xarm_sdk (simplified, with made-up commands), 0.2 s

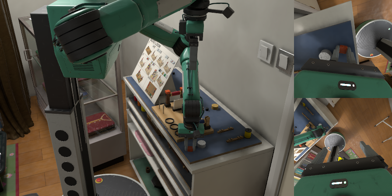R 467 -307 558, 0 0 -100, 0 -100 0, 110. L 477 -66 25, 1 0 -100, -100 -8 -1, 24. Base. Camera 460 -1191 911, -13 86 -49, 99 14 -2
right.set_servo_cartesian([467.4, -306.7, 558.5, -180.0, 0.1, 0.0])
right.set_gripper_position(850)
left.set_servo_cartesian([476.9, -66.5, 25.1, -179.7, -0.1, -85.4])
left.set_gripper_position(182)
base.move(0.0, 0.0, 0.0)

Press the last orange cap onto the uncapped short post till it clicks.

right.set_servo_cartesian([467.3, -306.5, 558.5, -180.0, 0.0, 0.0])
left.set_servo_cartesian([476.7, -66.4, 25.1, -179.8, -0.1, -85.4])
left.set_gripper_position(106)
